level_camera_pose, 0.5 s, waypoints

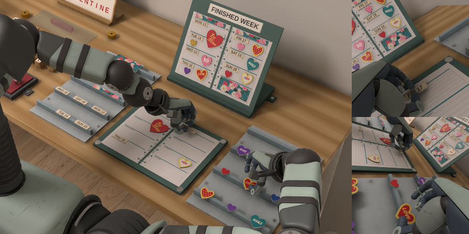R 164 987 795, -37 93 -3, -10 -1 99, 24, tips 13 14 90, 13 65 91, 6 36 62, -8 34 55. L 32 1001 974, 31 93 -21, -58 1 -81, 3, tips 15 -26 91, 15 -47 92, 5 -36 58, -8 -35 51. Base. Camera 1011, 0 70 71, 100 0 0
R541747449463593497490499599024t500500500i500500500m500500500r500500500 L508750493531593479442501419003t500500500i500500500m500500500r500500500 B500500500

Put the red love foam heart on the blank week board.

R541749449462593497491499600024m500500499r500500499 L508753494531593479442501418000t500497499i500503498
